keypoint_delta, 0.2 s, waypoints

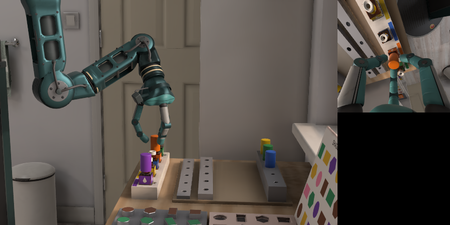R -35 326 1319, 0 100 0, -52 0 85, 33, tips 0 -25 152, 22 13 153, -21 12 153. Base. Camera 422, 0 19 98, 100 0 0

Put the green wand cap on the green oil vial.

R500500500502500496498500504t500499500i502501500m498501500 B500500500
